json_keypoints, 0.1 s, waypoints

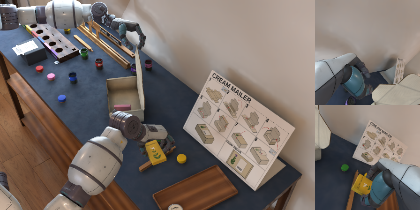R 761 -280 116, 0 0 -100, 100 7 0, 53, tips 21 21 153, 30 94 154, 6 94 154. L 872 302 181, 0 -88 -47, -100 0 0, 24, tips 21 -36 153, 29 -80 154, 6 -80 154. Base. Camera 453 -1179 1324, 24 66 -71, 94 -34 0
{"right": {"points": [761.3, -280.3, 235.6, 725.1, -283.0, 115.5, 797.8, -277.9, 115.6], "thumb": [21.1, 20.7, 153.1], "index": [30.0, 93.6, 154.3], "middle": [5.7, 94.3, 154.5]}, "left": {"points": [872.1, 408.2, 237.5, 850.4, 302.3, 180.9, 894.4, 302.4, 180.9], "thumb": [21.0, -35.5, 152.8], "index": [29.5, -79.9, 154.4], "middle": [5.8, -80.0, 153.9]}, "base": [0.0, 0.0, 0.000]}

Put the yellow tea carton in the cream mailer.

{"right": {"points": [751.1, -247.0, 233.5, 721.2, -249.2, 113.7, 779.6, -242.6, 113.4], "thumb": [21.4, 29.2, 152.2], "index": [29.9, 87.5, 153.6], "middle": [5.8, 92.3, 153.3]}, "left": {"points": [872.5, 408.1, 237.2, 850.7, 302.5, 180.2, 894.5, 302.4, 180.4], "thumb": [21.0, -35.3, 152.8], "index": [29.4, -80.0, 154.5], "middle": [5.8, -80.1, 153.9]}, "base": [0.1, -0.2, 0.000]}
